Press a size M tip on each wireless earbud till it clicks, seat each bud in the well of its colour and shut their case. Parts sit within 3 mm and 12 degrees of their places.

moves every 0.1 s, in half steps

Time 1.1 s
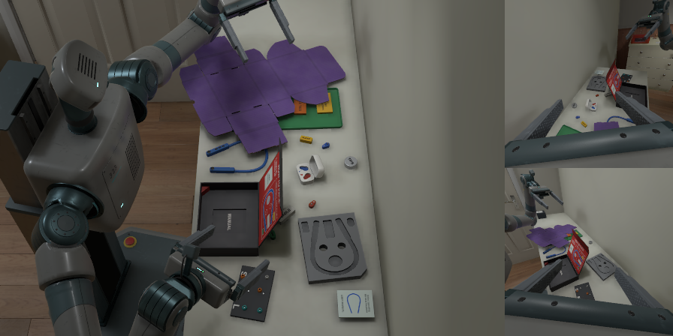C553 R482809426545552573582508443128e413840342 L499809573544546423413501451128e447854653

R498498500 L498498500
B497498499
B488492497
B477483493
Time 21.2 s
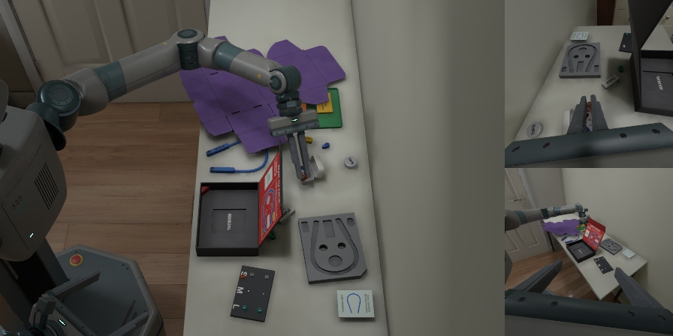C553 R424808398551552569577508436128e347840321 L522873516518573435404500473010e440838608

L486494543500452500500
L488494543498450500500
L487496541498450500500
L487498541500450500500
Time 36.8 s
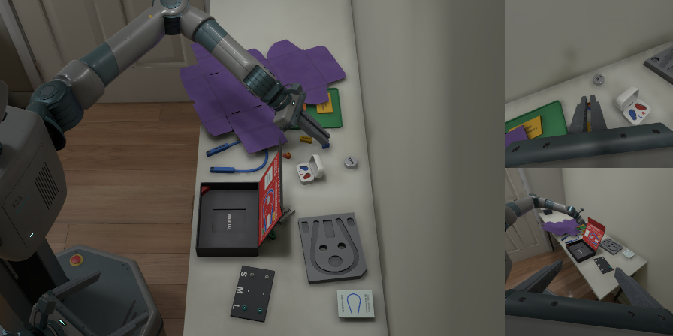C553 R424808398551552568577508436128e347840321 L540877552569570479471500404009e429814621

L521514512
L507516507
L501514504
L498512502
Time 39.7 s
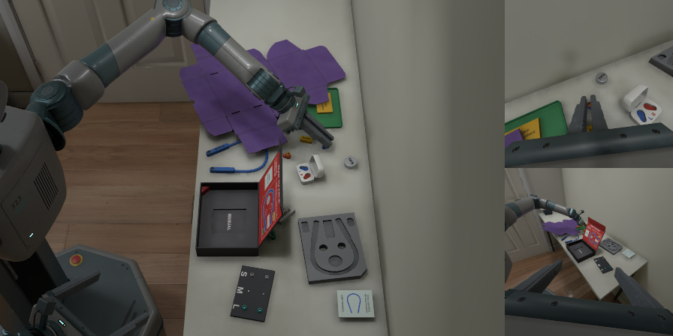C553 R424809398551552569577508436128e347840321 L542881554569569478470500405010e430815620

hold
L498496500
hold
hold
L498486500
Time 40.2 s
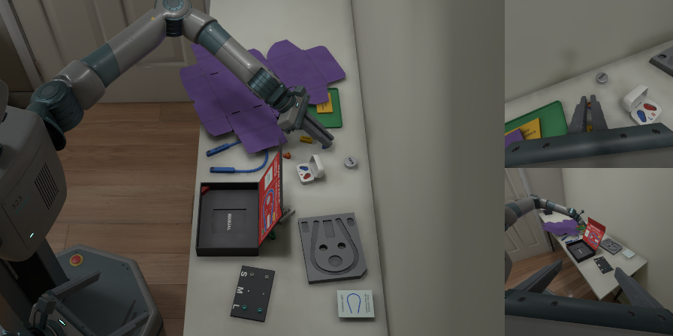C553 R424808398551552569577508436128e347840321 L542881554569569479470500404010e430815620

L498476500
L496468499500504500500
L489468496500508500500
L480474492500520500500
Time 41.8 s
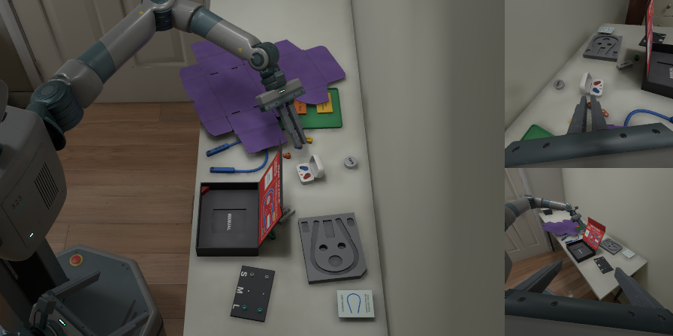C553 R424808398551552569577508436128e347840321 L520873545536568436413500450010e421816627

L473500489500526498500
L484498493500516500500
L491498496500508500500
hold
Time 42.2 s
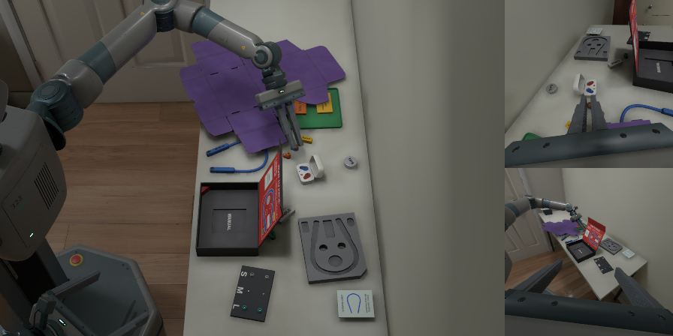C553 R424808398551552569577508436128e347840321 L518873543530568433409500458010e421816627

hold
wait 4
L498500502
hold
hold
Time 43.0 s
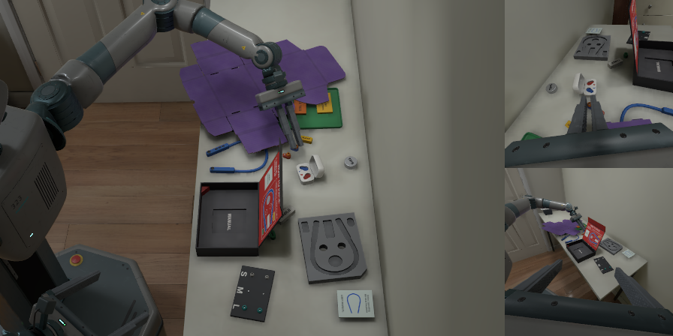C553 R424808398551552569577508436128e347840321 L518873544530568433409500458010e422816626

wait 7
L503498485
L510498470
L522498445
L531500427
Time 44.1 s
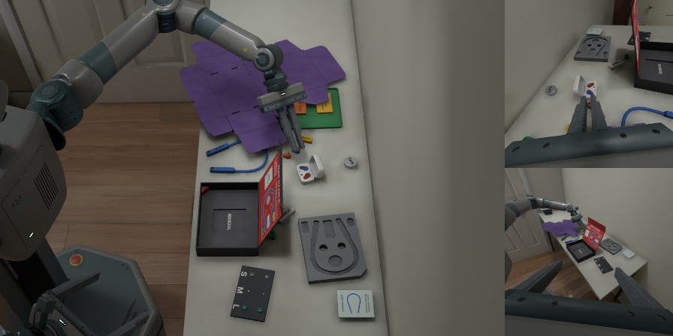C553 R424808399551552568577508436128e347840321 L519873540530568433409500458010e424816625

L531502427
L525506438
L515510461
L506514480
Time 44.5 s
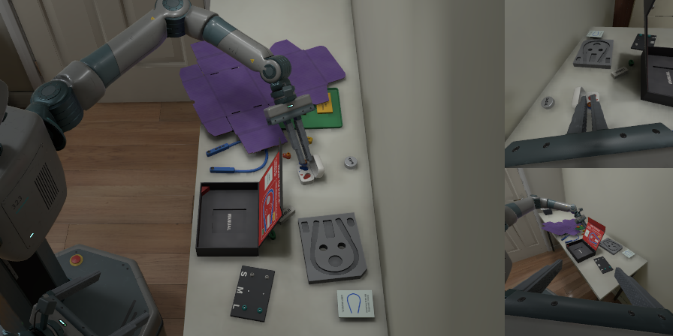C553 R424809398551552569577508436128e347840321 L524874530530568433409500459010e431815619

L501514494
L498514498
L498512500
L498512500
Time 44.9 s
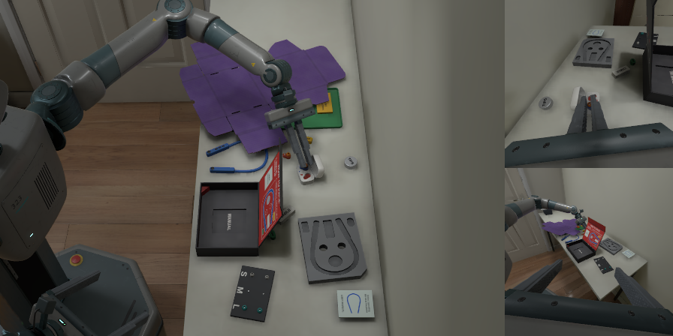C553 R424808398551552569577508436128e347840321 L524877530530568433409500458010e432816619

hold
hold
hold
hold
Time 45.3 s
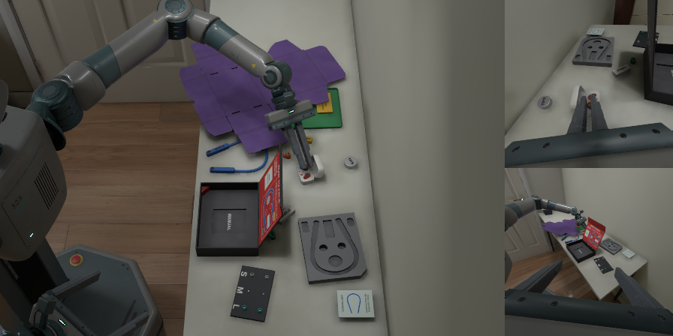C553 R424808398551552569577508436128e347840321 L524878530530568433409500458010e432816618

L498498498502502500510
L498498498502502500504
hold
L498498500500500500500
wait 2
L497486505
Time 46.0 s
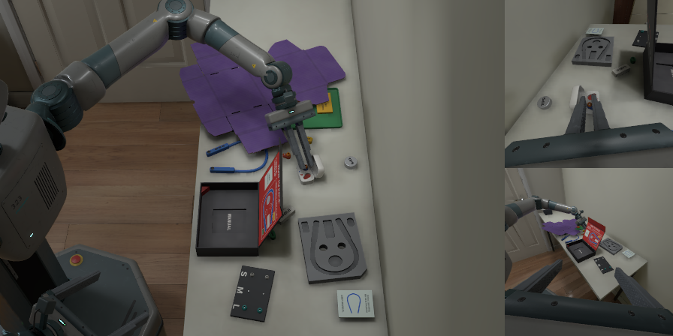C553 R424808398551552569577508436128e347840321 L524878529530568433409500459014e432816618

L495476507
L492470510500502498500
L488470512500506500500
L483476516500516500500
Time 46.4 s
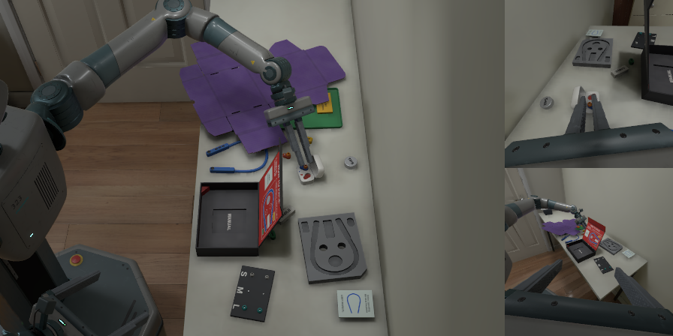C553 R424808398551552569577508436128e347840321 L523875531530568433408500460014e431816619

L479482518500526500500e505498495
L474488523500538500500e512500490
L472490526498546500522
L473490528498550500500
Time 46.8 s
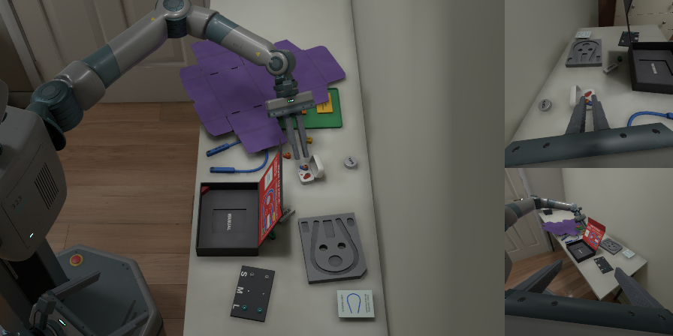C553 R424808398551552569577508436128e347840321 L521873534521568430404500472014e432816619

L475492529498550500500
L479494528498550500500
L481496528500552500500
L483498530500552500500
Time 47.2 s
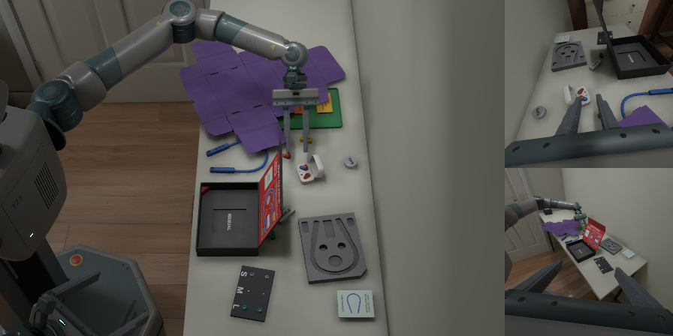C553 R424808398551552568577508436128e347840321 L517872539499568426400500502036e437817614

L485500529500552500500
L486502531498550500500
L486502531498550500500
L485504529500548500500
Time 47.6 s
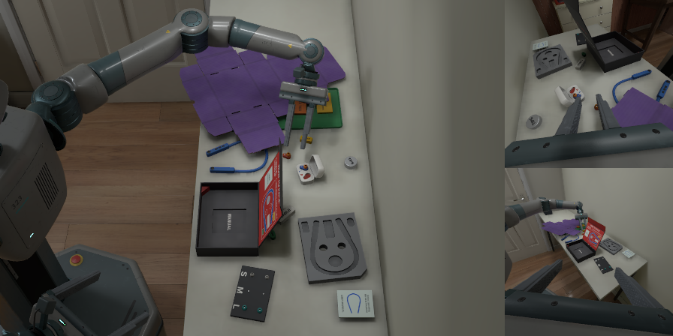C553 R424808398551552568577508436128e347840321 L515873544479567429404500529036e446819605

L487502527500544500500
L488502521500534500500
L489500516500524500500
L492498510500514500500
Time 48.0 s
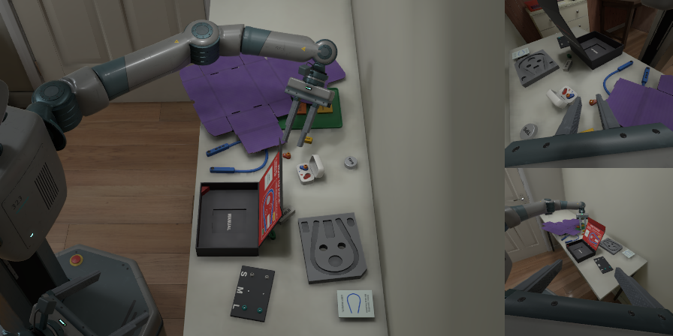C553 R424809398551552568577508436128e347840321 L514874547465567434412500547036e452820595

hold
L496498503
hold
hold
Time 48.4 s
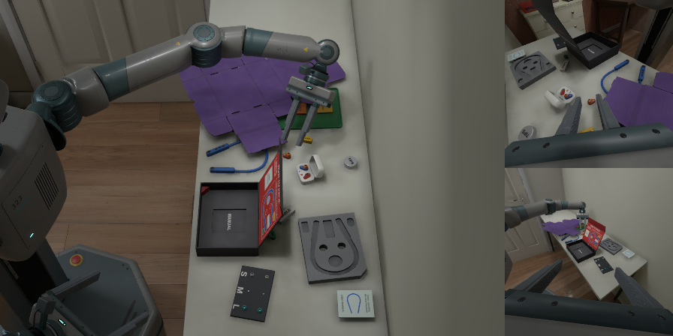C553 R424808398551552569577508436128e347840321 L513874548463567435413500550036e453820593

hold
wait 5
L492506491500500500486
L488514482
L483524473502498500500e492502514
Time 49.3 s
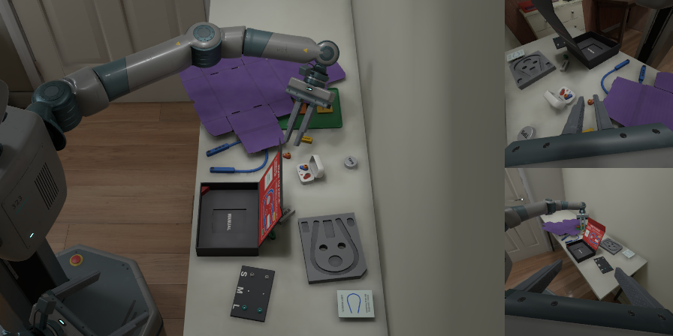C553 R424808398551552569577508436128e347840321 L513874548463567435413500550022e453820594

L482528469
L483528477
L489526486
L493520493
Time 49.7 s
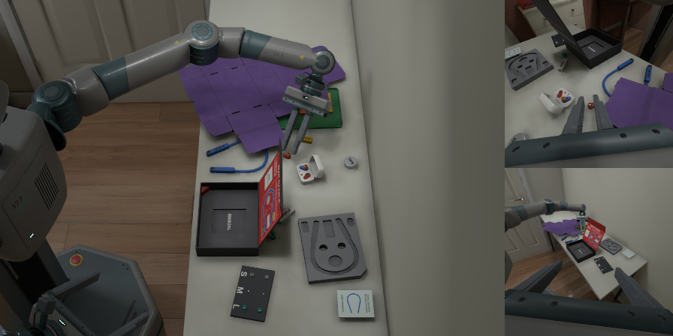C553 R424808398551552569577508436128e347840321 L511879543463567436413500550022e451821596

L497514496
L498506498
hold
L498500500
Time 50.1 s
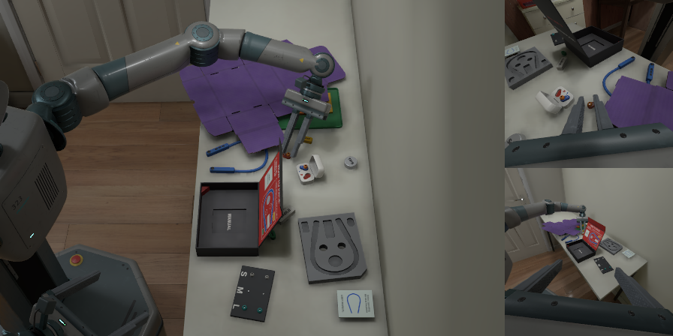C553 R424808398551552569577508436128e347840321 L511881543463567436413500549022e451822596

L498500500500500500486
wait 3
L496498501500500500497
hold
hold
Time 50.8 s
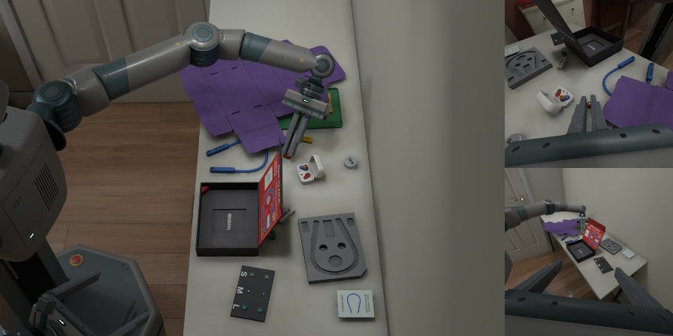C553 R424808398551552569577508436128e347840321 L511881543463567436413500549010e452822596

hold
L498488498
L498478498
L498470498500496500500
L497468496500492500500
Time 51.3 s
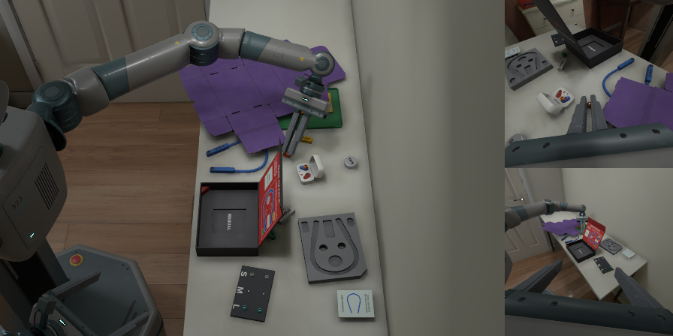C553 R424808398551552569577508436128e347840321 L511879543463567436413500549010e451821597

L497474493500484500500
L496478489500476498500
L495484483500466498500
L496484478500458500500
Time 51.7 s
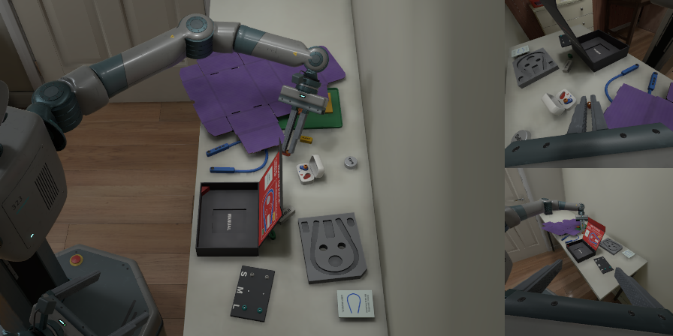C553 R424808398551552569577508436128e347840321 L510876542469567433409500542010e447819603

L495486474500454500500
L493486473500452500500
L493488473498452500500
L491488473498452500500
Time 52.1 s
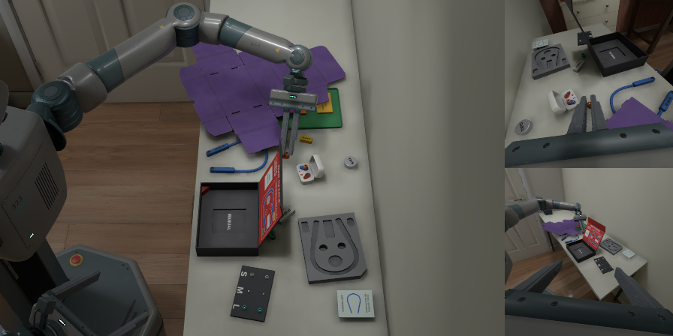C553 R424808398551552569577508436128e347840321 L510874537488568428401500516010e437818613

L493488473498450500500e442486550
L493490475500450498500e446488547
L491492475500450498500
L491494475500452498500
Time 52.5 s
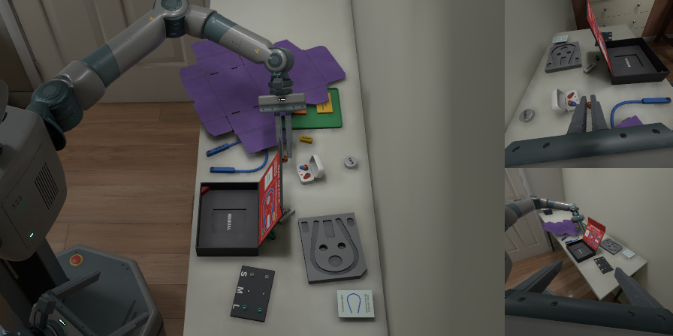C553 R424808398551552569577508436128e347840321 L509873534505568427400500493010e429816621

L492496477500452500500
L494496479498452500500
L494498481498456500500
L493498485498460500500
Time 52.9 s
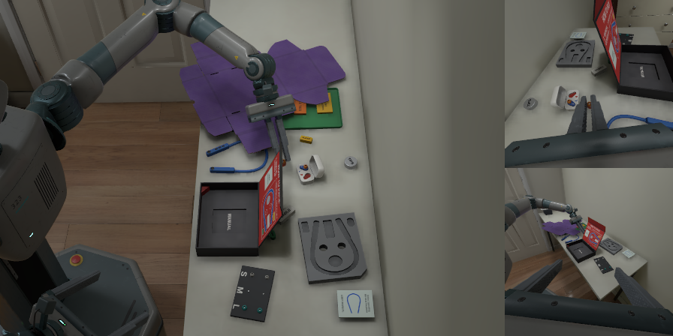C553 R424808398551552569577508436128e347840321 L508873530526568431406500465010e422816626

L495496487498470498500
L495498493498478500500
L497496494
L497498496500494500500
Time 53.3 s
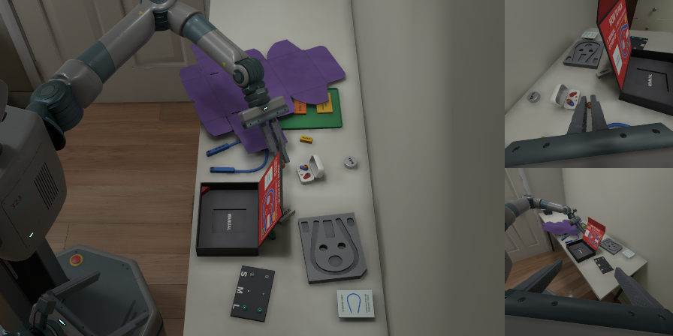C553 R424808398551552569577508436128e347840321 L508873529535567435412500452010e420816628

hold
hold
L498498500
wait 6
L509498496
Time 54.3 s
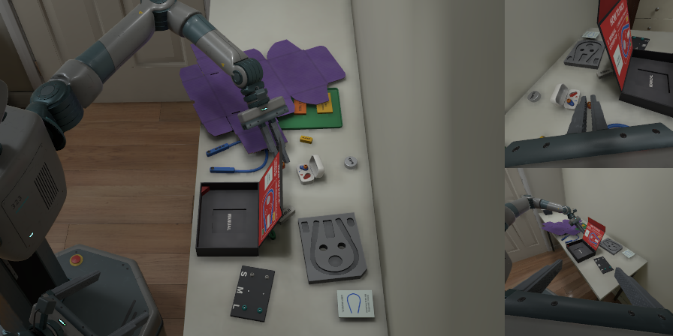C553 R424808398551552569577508436128e347840321 L508873529536567436413500451010e420816628

L525498493500498500500
L550500486
L570500481
L581500478e564490451
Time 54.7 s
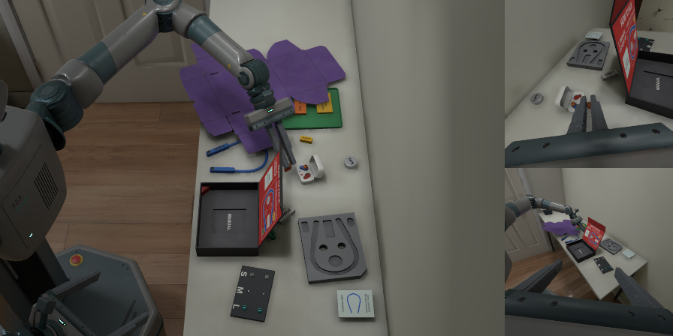C553 R424808398551552568577508436128e347840321 L514873527536568436413500451010e425815624

L579500477e564492449
L560504483500498498500e547492460
L539508489
L520512496
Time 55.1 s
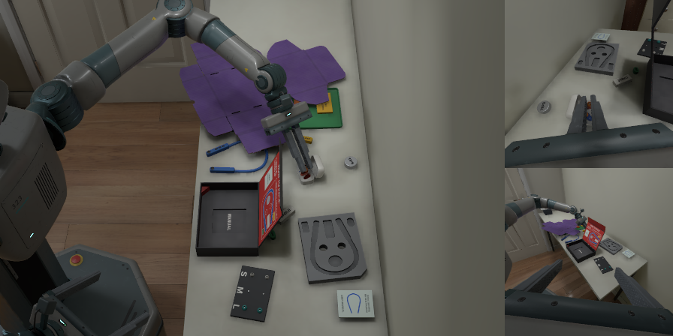C553 R424809398551552569577508436128e347840321 L525874524536567436413500450010e432814618

L508514500
L502514500
L500512500
L498510500
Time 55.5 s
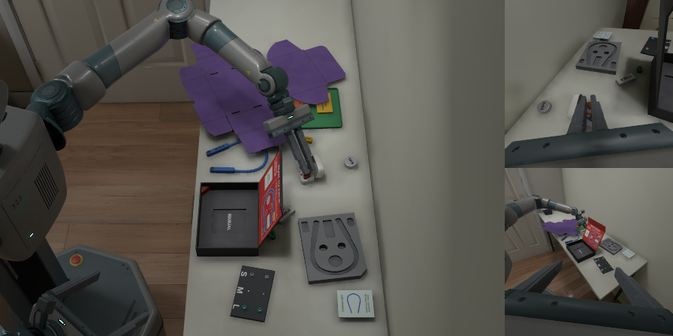C553 R424808398551552568577508436128e347840321 L526877524537567436413500450010e433815617

L498510500
hold
hold
hold
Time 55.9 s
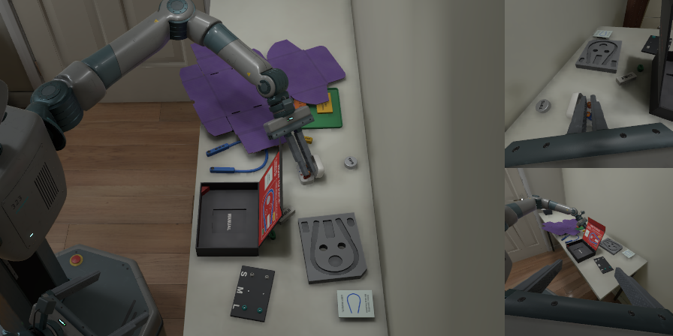C553 R424808398551552569577508436128e347840321 L526878524537567436413500450010e434815617

hold
L498498500500500500504
hold
hold
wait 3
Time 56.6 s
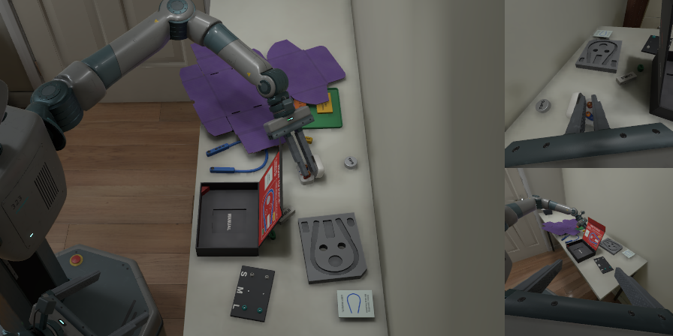C553 R424808398551552569577508436128e347840321 L526878524537567436413500450014e434815617

L496486499
L496474499502500502500
L497460496509500504500
L500452498516498509500
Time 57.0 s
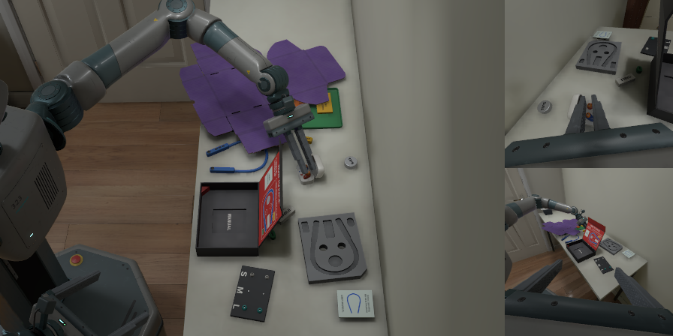C553 R424808398551552569577508436128e347840321 L526876524537568437414500450014e434814617

L508450500525492516500
L516456509532486520500
L525466516535476524500
L528476519535470524500
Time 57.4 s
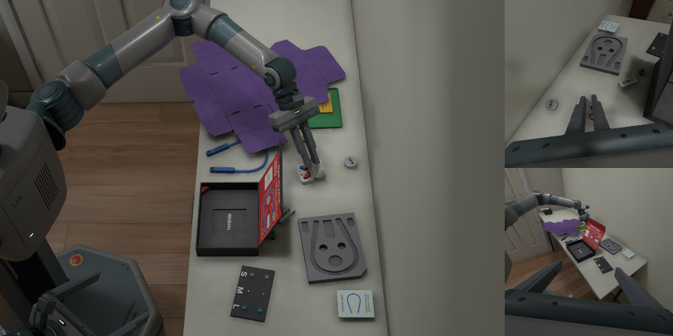C553 R424808398551552568577508436128e347840321 L528869525532581452417499444014e439807611

L528484521533466524500
L528488521531464525500e551444423
L526492521527460523500
L524494520524458522540
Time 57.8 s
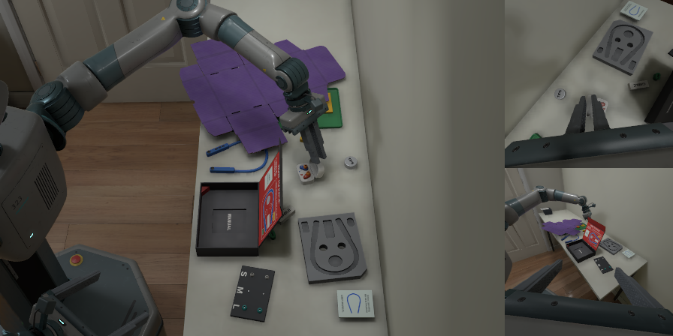C553 R424809398551552568577508436128e347840321 L533867528528591471430499429014e446799601

L522496518520454521540
L519498517518454519540
L515498515514450518529
L510498510509450515500
